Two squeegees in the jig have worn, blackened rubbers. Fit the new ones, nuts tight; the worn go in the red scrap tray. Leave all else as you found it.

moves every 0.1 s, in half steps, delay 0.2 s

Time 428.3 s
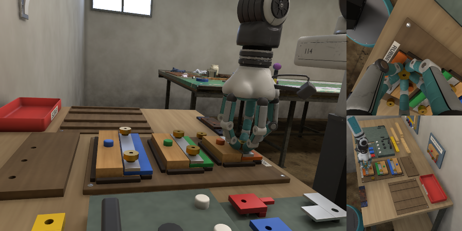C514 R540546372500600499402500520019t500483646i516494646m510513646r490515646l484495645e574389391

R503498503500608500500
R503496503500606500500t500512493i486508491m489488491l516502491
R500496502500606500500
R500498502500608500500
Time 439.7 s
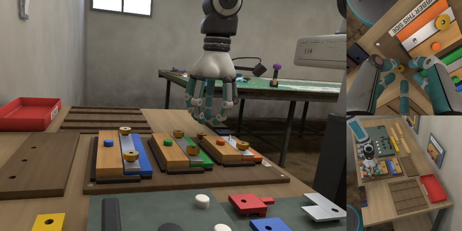C514 R525541398500600499407500463038t500473647i526492647m516521646r485522646l475492646e571387407

R496514509502484500500
hold
R502498501
hold
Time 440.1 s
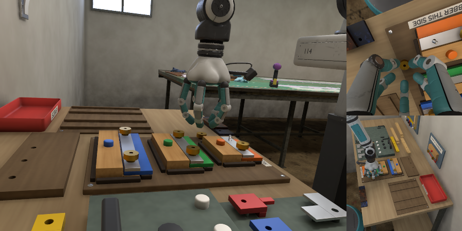C514 R523543401500600500415500447038t500473647i526492647m516521646r485522646l475492646e568389408

R502502501
R502516501
R502530500
R502536500
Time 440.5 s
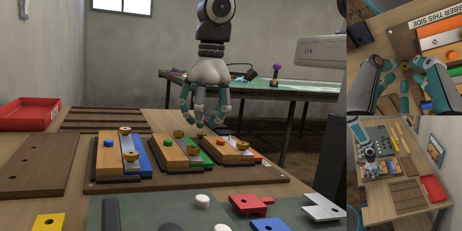C514 R524544401500600500415500447038t500473647i526492647m516521646r485522646l475492646e568389408

R502532501t500502500i498501500m499499500r500499500l501500500
R502518501t500505500i495502500m497496500r503496500l505501500
Rt500508500i492503500m495494500r505493500l508502500
Rt500505500i495501500r506492500l510503500
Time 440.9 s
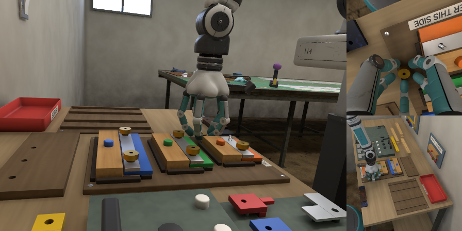C514 R524551400500600500415500447036t500474647i525492647m516521647r485521647l475492646e562394407

Rt500505500i495502500m497496500r503496500l505502500
Rm498498500r501498500
Rt500503498i494502497m497496497r502496497l504502497
Rt500507495i488503493m492490493r507490493l511504493
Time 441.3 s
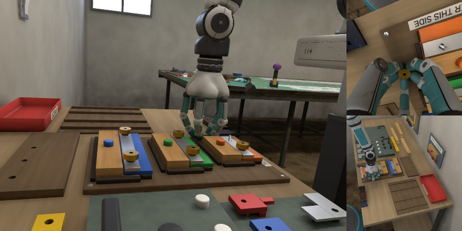C514 R524551400500600500415500447022t500481647i519494647m512516647r489515647l482494647e561394407

Rt500510494i485504491m491487491r509487491l515505491
Rt500507497i489503494m493491494r507491494l511504494
hold
R500488502t500506497
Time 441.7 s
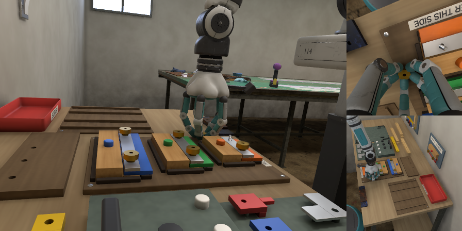C514 R524551400500600500415500448019t500483645i517495646m511514646r490514646l483494646e561394407

R500474502
R503464503
R502458501500496500500
R502458500500476500500
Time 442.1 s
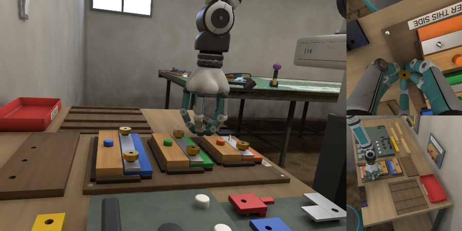C514 R524547400500600500415500448019t500483646i517495646m511514646r490514646l483494646e565391407

R507464496500452500500
R514478490500430500500t500507496i489503494m492491494r507490493l511506493
R521488483500414500500t500509495i487503492m491490492r508489492l513506492
R522494480500406500500t500510495i485504491m490488491r509488491l515507491
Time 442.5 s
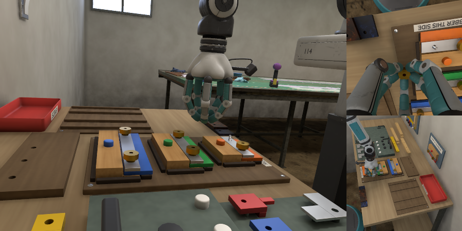C514 R525540399500600500436500423019t500483646i517495646m511514646r490514646l483494646e571387408

R524496480500406500500i484504491m489488491r510487491
R524498480500406498500
R524498478500404498500t500510494
R522500480498406500500
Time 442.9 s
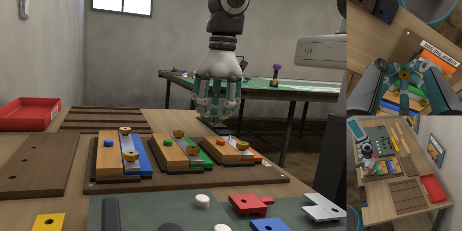C514 R530539394500600500501500400019t500483645i516495646m511514645r490514645l484494646e574386405

R524500480498406500500
R524500480498406500500
R524498480500404500500
R524498482500404500500
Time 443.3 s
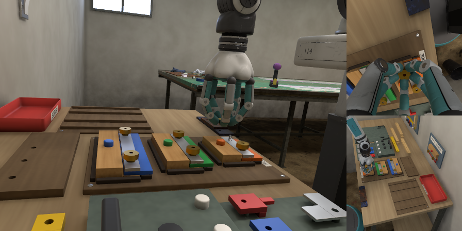C514 R534540389500600500566500425019t500483645i516495646m511514645r490514646l484494646e576385403

R522500480498406500500
R522500480498408500500
R523500482500414500500
R514498490500446500500
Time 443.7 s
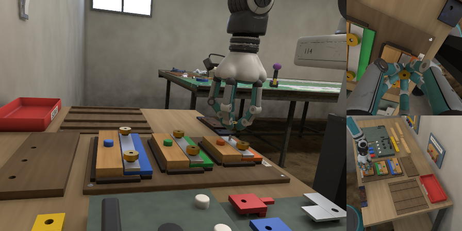C514 R538540385500600500597500477019t500483645i516495646m511514645r490514646l484494646e577384401

R506498499498480500500
Rt500508496i487503493m490491493r508489492l513507492
Rt500506497i490502495m492493495r507491494l510506494
R499498502
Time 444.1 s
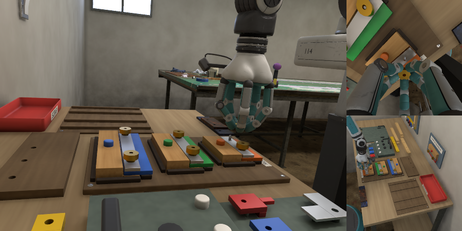C514 R541540383500600500599500511019t500483645i516495646m511514645r490514646l483494646e578384399

R490502509
R483506514
R485510514
R490512509
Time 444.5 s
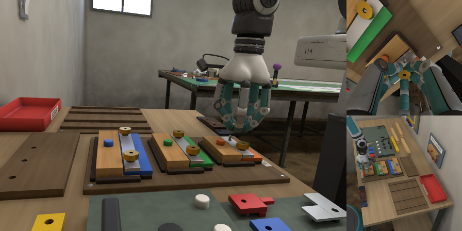C514 R539540384500600499599500510019t500483645i517495646m511515646r490514646l483495646e578384399

R495510505
R499508504
R500506502
R502504501
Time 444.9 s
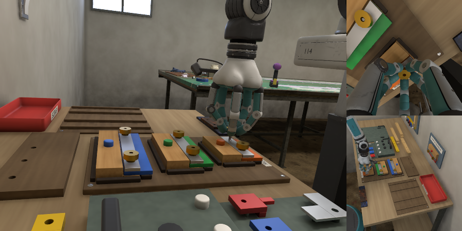C514 R537543385500600499599500510019t500483645i517495646m511515646r490514646l483495646e574386400

R502506501
R503508503
R501508504
R500506502
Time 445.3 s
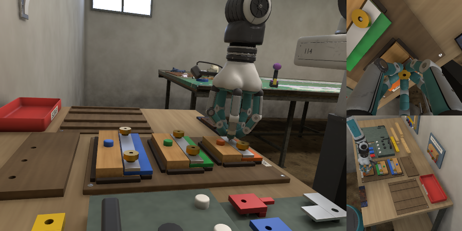C514 R537545385500600499599500510019t500483645i517495646m511515646r490514646l483495646e572388399

R502502501
Ri488502494m491491494r507490494l512505494
Rt499508495i487503492m489490492r508488492l513505492
Rt499509495i485503491m488489491r509487491l515506491
R502500501500508500500t499510495i484504491m488488491
R502500501500544500500t499510495l515507491
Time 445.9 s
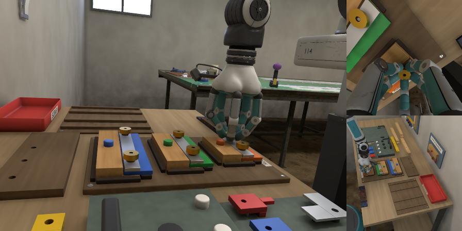C514 R537546385500600499599500510019t500483645i517495645m511515646r490514646l484494646e571388399

R502500501500582500500t499510495
R502500501500602500500
R502500501500606500500
R502500501500608500500
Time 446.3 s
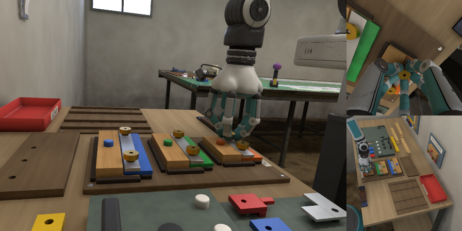C514 R537546385500600500598500479019t500483645i516495645m511514646r490514645l484494646e571388399

R500500502500608500500
R500500502500606500500
R500500500500606500500
R500500500500608500500
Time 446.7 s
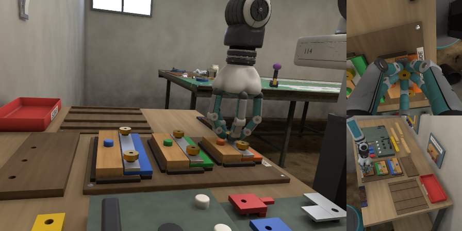C514 R537546385500600500545500411019t500483645i516495645m511514646r490514645l484494646e571388398

R500500502500608500500
R500500502500608500500
R500500502498608500500
R500500502498606500500
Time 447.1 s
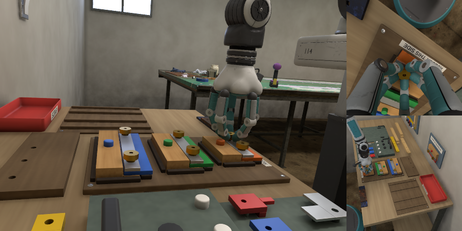C514 R537546385500600500478500402019t500483645i516495645m511514646r490514645l484494646e571388398

R500500502500606500500
R500500502500608500500
R500500502500608500500
R500500502500606500500
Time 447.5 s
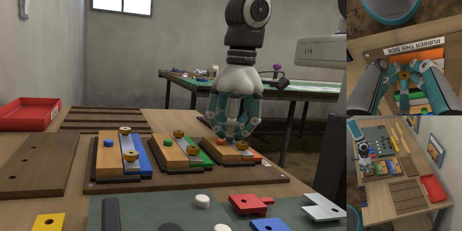C514 R537546385500600500415500447019t500483645i516495645m511514646r490514645l484494646e571388398

R501500504498606500500
R501500504498606500500
R501500504500606500500
R500500502500606500500
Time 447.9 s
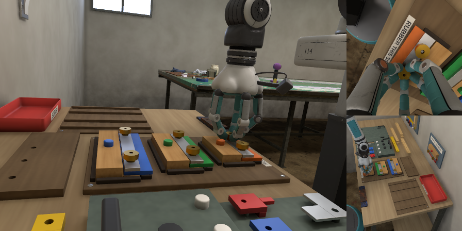C514 R537546385500600500403500523019t500483645i516495645m511514646r490514645l484494646e571388398

R500498502500606500500
R501498504500606500500
R501500504500606500500
R503500503500606500500
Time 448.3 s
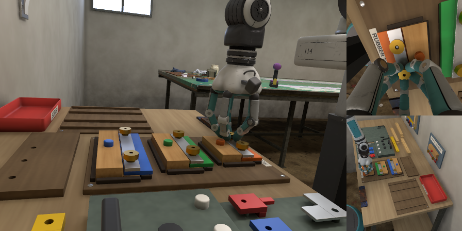C514 R537546385500600500448500586019t500483645i516495645m511514646r490514645l484494646e571388398

R503498503500606500500t499510495i486504492r509486491
R503498503500606500500
R503500503500606500500
R502498501500606500500
